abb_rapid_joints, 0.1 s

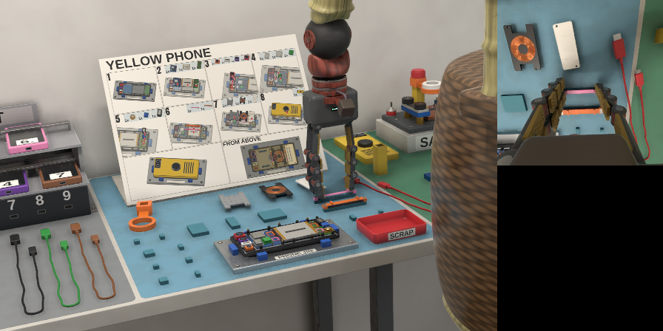R joints 0 47 31 87 0 15 11, 577 -3 834, 0 0 -100, -20 -98 0, 54. Torso joints 410. Base. Camera -623 825 1386, 83 -45 -33, -50 -87 -7
MoveAbsJ [0.4,46.8,30.9,86.8,0.0,15.1,11.3], vmax, fine, tool0;
g_MoveTo 53.5;
Set_torso [409.8];
Set_base [0.0,0.0,0.0];

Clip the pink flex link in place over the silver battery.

MoveAbsJ [0.3,46.1,30.8,87.3,-0.2,15.4,11.6], vmax, fine, tool0;
g_MoveTo 48.0;
